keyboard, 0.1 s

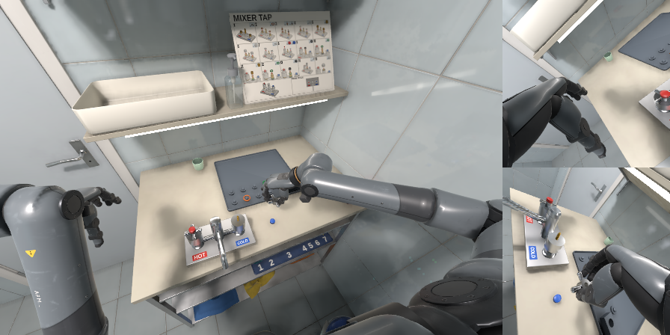R 82 545 414, -3 100 1, -90 -4 44, 25, tips 16 24 124, 25 64 125, 6 67 124, -14 43 56. L -368 409 249, 0 100 0, 26 0 -96, 96, tips 17 13 122, 29 -106 123, 6 -107 125, -18 -107 121. Base. Camera 681, 0 68 73, 100 0 0

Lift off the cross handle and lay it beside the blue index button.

R> d12 f18 w5 x15
